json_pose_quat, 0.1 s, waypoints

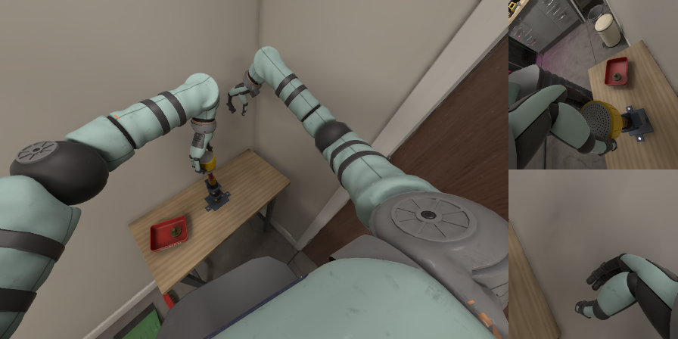R 628 -241 1080, 0 0 -100, 78 62 0, 30, tips 12 18 105, 18 60 105, 4 60 106. L 479 -68 1039, 20 -22 -95, 65 -70 30, 54, tips 15 -8 105, 17 -75 106, 2 -74 105. Base. Camera 93 -37 1445, 55 -29 -78, -44 -90 2
{"right": {"position": [0.628, -0.241, 1.080], "rotation": [0.001, -0.434, -0.901, 0.001], "gripper": 0.030, "thumb": [0.012, 0.018, 0.105], "index": [0.018, 0.060, 0.105], "middle": [0.004, 0.060, 0.106]}, "left": {"position": [0.479, -0.068, 1.039], "rotation": [0.142, 0.920, 0.362, 0.055], "gripper": 0.054, "thumb": [0.015, -0.008, 0.105], "index": [0.017, -0.075, 0.106], "middle": [0.002, -0.074, 0.105]}, "base": [0.000, 0.000, 0.000]}

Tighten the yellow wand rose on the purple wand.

{"right": {"rotation": [-0.002, -0.432, -0.902, -0.002], "thumb": [0.013, 0.018, 0.105], "index": [0.018, 0.061, 0.106], "middle": [0.003, 0.059, 0.106]}, "left": {"rotation": [0.147, 0.931, 0.331, 0.053], "gripper": 0.039, "thumb": [0.015, -0.042, 0.096], "index": [0.017, -0.049, 0.102], "middle": [0.004, -0.062, 0.103]}}
